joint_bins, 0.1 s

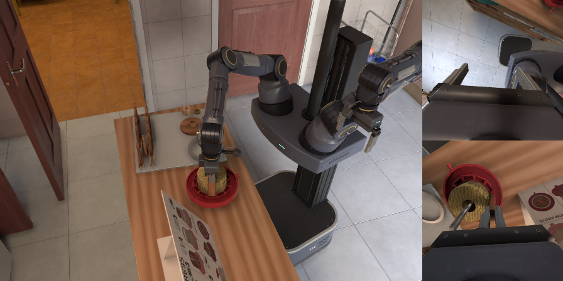R joints -21 68 25 58 -42 74 -96, 543 94 160, 0 0 -100, 54 84 0, 10. L joints -4 -33 -10 110 -25 100 -9, 180 360 404, 0 0 -100, 0 -100 0, 110. Torso joints 530. Base. Camera 1014 874 1233, -37 -62 -69, -85 52 0

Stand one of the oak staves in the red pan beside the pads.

128 129 128 128 128 127 128 0 128 128 128 128 128 128 128 255 128 128 128 128
